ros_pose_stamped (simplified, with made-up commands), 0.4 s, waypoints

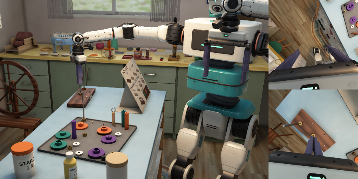R 238 -765 863, 0 0 -100, 40 92 0, 5. L 410 161 1102, 0 0 -100, 0 -100 0, 128. Base. Camera 1489 536 1419, -77 -55 -32, -59 81 1
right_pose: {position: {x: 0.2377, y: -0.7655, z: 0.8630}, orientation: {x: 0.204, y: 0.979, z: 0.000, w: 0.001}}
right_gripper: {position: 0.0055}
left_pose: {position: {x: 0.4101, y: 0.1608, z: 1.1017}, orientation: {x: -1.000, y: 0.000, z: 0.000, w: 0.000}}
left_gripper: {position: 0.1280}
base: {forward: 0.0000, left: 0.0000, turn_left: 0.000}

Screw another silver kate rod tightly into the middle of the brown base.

right_pose: {position: {x: 0.2368, y: -0.7650, z: 0.8640}, orientation: {x: 0.251, y: 0.968, z: 0.001, w: -0.003}}
right_gripper: {position: 0.0165}
left_pose: {position: {x: 0.4101, y: 0.1614, z: 1.1013}, orientation: {x: -1.000, y: -0.001, z: 0.000, w: 0.000}}
